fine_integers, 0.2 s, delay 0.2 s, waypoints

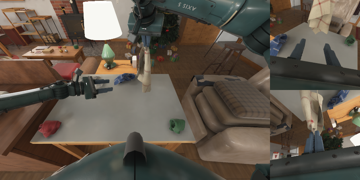R 556 -51 1160, 55 -15 -82, 26 97 -1, 2. L 502 140 964, 45 -85 -26, -89 -43 -12, 50. Base. Head 0 45. Camera 111 0 1320, 71 0 -71, 0 -100 0
55569,-5061,115977,3247,25175,-1101,235,50194,14009,96412,17490,-12172,14447,5044,0,0,0,-6,7865

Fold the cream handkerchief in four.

55560,-5061,115994,3068,25251,-1045,311,50339,13490,96674,17782,-11115,14706,5044,2,99,1,-7,7906
